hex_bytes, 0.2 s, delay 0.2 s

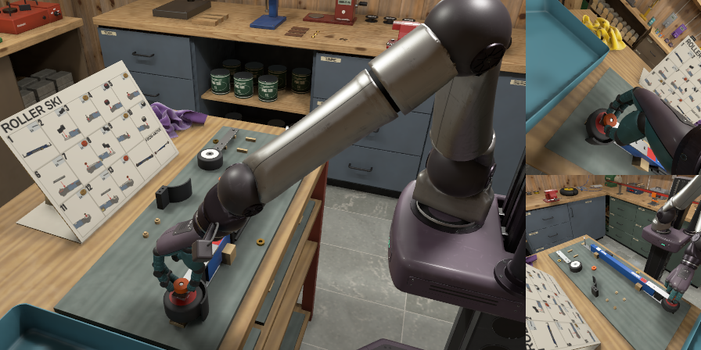R -137 584 542, 1 100 -2, -96 1 26, 19, tips 15 30 124, 24 63 125, 6 64 125, -10 43 56, -22 42 50. Base. Camera 676, 0 55 83, 100 -1 0

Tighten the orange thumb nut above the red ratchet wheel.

7FD8017F87F8809D40F45800800800800800800800800800800800800800800800800800800
